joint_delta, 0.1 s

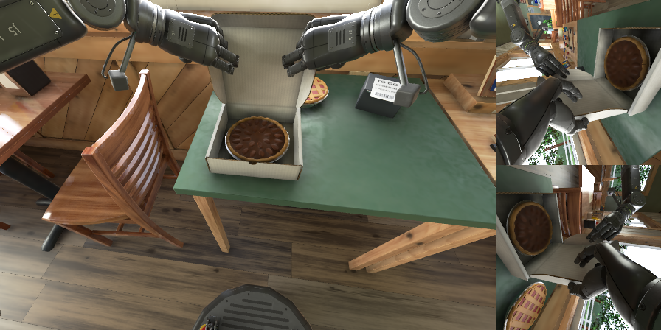R joints 141 36 -126 97 -34 22 89, 605 -57 217, 73 18 -65, -23 97 0, 43, tips 16 20 124, 23 78 126, 6 78 126, -10 40 66, -21 39 60. L joints 121 52 -96 97 -59 42 96, 605 141 216, 74 -18 -65, 24 97 1, 43, tips 15 -20 124, 23 -78 126, 6 -78 125, -10 -40 66, -21 -39 60. Torso joints 170. Base. Camera 167 11 440, 59 9 -80, 12 -99 -2

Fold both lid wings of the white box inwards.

R540551476561490501506497t499502500i500500500m500500500r500500500l500500500 L511556506549502518500497t500498500i500500500m500500500r500500500l501500500 B500500500
